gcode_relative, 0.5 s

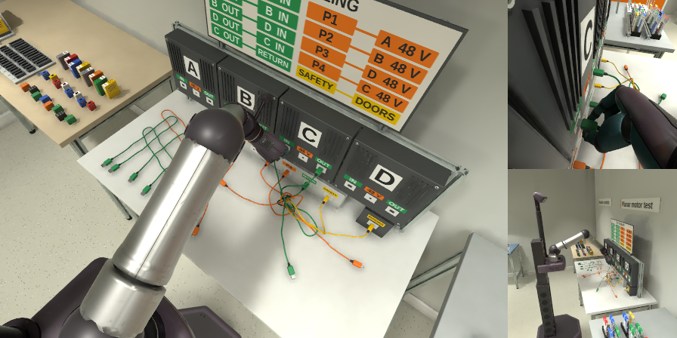R 716 83 970, 52 -1 -85, -12 -99 -7, 3, tips 15 34 124, 16 60 125, 6 45 63, -10 43 56, -22 42 51. Base. Camera 155 -194 1760, 46 32 -83, 60 -80 3

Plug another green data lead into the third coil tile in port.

G91 G1 X9.0 Y1.2 Z0.0 A0.0 B0.0 C0.0 S0.0
M100 (thumb) 0.4 2.8 -2.4
M100 (index) 0.4 -3.2 -2.1
